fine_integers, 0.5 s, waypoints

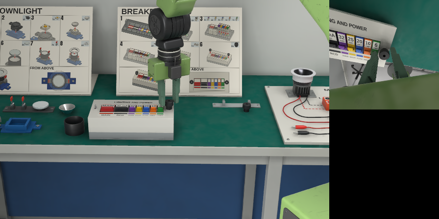R 849 97 80, 0 0 -100, 0 -100 0, 33. Base. Camera -426 755 744, 81 -41 -43, -45 -89 0
84888,9683,7993,-31372,-29,-26,3263,0,0,0

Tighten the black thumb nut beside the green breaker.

84882,9678,7986,-28714,-12617,0,3263,-7,-10,0
